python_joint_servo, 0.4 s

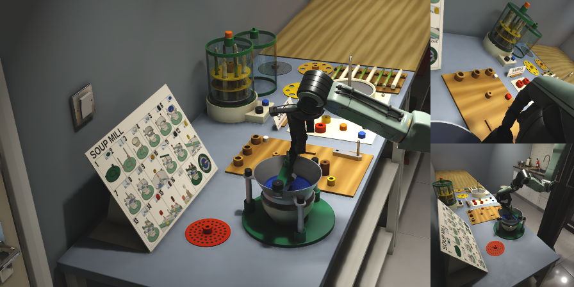R joints -18 8 108 -37 -101 63, 561 36 165, 1 -2 -100, 55 -83 2, 14, tips 22 33 129, 24 78 130, 8 54 76, -13 52 67. Torso joints 826. Base. Camera -66 1457 1059, 46 -74 -49, -87 -50 -6
arm.servo_j([-0.322, 0.132, 1.877, -0.654, -1.763, 1.095])
arm.gripper.move(0.014)
arm.move_thumb(0.022, 0.033, 0.129)
arm.move_index(0.024, 0.078, 0.130)
arm.move_middle(0.008, 0.054, 0.076)
arm.move_ring(-0.013, 0.052, 0.067)
torso.move(0.826)
base.move(0.000, 0.000, 0.000)

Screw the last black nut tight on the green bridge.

arm.servo_j([-0.185, 0.005, 2.030, -0.356, -1.457, 0.534])
arm.gripper.move(0.016)
arm.move_thumb(0.022, 0.032, 0.129)
arm.move_index(0.024, 0.080, 0.131)
arm.move_middle(0.008, 0.052, 0.084)
arm.move_ring(-0.013, 0.049, 0.074)
